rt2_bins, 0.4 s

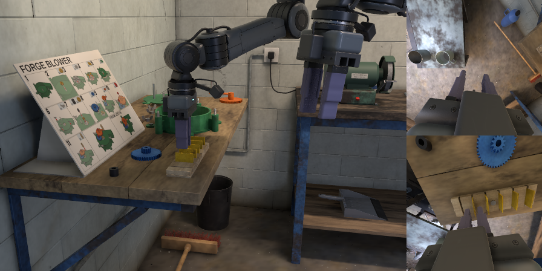R 396 -114 920, 0 0 -100, -49 -87 0, 17. L 260 242 1072, 12 1 -99, 9 -100 0, 39. Base. Camera 631 791 1217, -29 -91 -29, -95 30 0

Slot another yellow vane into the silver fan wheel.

0 128 129 110 128 128 126 210 128 128 128 128 128 128 149 128 128 128
